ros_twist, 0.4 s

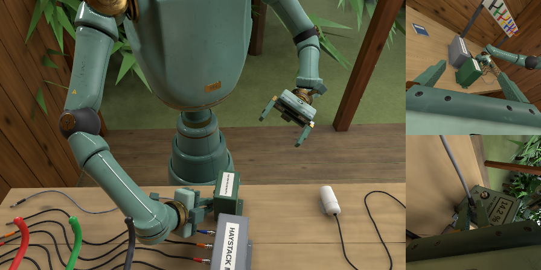R 422 -177 49, -22 79 -58, -50 42 76, 14. L 395 74 193, 45 -89 -12, -79 -45 41, 110. Base. Camera 792 -361 694, -66 32 -68, 47 88 -5

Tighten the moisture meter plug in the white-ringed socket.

right_twist: {linear: {x: -0.006, y: 0.000, z: -0.001}, angular: {x: -0.70, y: -0.84, z: 0.01}}
right_gripper: {position: 0.026}
left_twist: {linear: {x: 0.000, y: 0.000, z: 0.000}, angular: {x: 0.00, y: 0.00, z: 0.00}}
left_gripper: {position: 0.110}
cmd_vel: {linear: {x: 0.000, y: 0.000}, angular: {z: 0.000}}
